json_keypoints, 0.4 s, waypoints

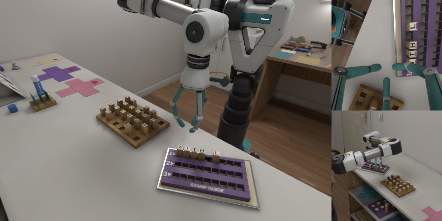R 519 -14 94, 3 -3 -100, 99 -15 3, 27, tips 0 -20 200, 18 10 200, -17 10 200. Base. Camera 950 220 477, -66 -51 -56, -61 79 0
{"arm": {"points": [516.0, -10.7, 213.5, 495.7, -10.3, 92.9, 542.5, -17.4, 94.3], "thumb": [0.0, -19.9, 199.6], "index": [17.8, 9.8, 199.6], "middle": [-17.4, 9.8, 199.7]}, "base": [0.0, 0.0, 0.000]}

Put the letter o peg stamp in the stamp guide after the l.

{"arm": {"points": [506.0, -72.6, 213.6, 487.1, -85.0, 93.4, 529.3, -64.5, 93.8], "thumb": [0.0, -19.3, 199.7], "index": [18.3, 10.1, 199.5], "middle": [-17.2, 9.8, 199.6]}, "base": [-0.1, 0.1, 0.000]}
